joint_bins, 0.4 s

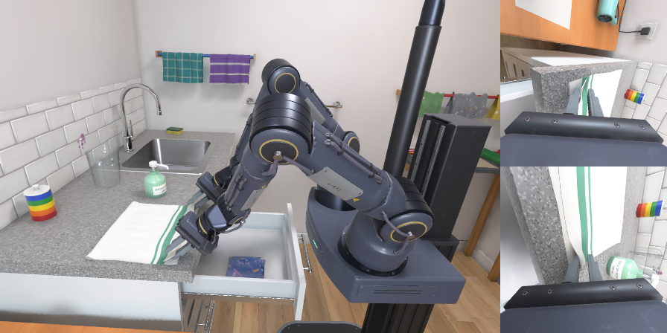R joints -36 57 -38 115 5 -28 103, 567 -154 934, 74 -3 -67, 67 -3 74, 15. L joints 2 53 16 111 40 -42 -143, 578 99 934, 74 -3 -67, 67 -3 74, 15. Torso joints 593. Base. Camera 392 715 1451, -3 -92 -39, -100 1 3

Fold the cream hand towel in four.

122 122 126 139 131 125 126 35 127 121 129 140 128 124 132 35 128 128 128 128
